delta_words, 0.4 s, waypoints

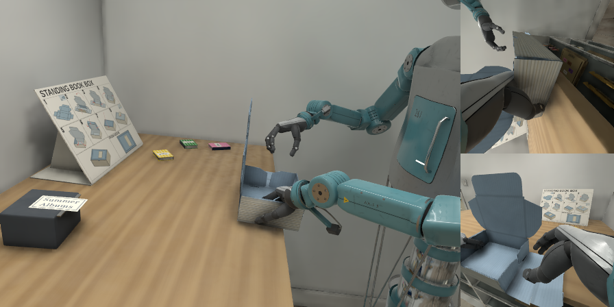R 197 327 1046, -15 73 -66, -99 -13 8, 48, tips 15 16 124, 22 78 125, 4 78 125. L 108 417 751, -69 72 7, -3 6 -100, 3, tips 15 -43 123, 21 -60 123, 5 -62 125. Base. Camera 439, 3 32 95, 100 -8 0

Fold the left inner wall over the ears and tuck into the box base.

R right 11 down 15 away 12 tipaway 10 cw 3 tipleft 7 open 1t500500500i500500500m500500500 L right 1 up 2 away 1 cw 1 open 2t500501500i500499500m500499500 B500500500
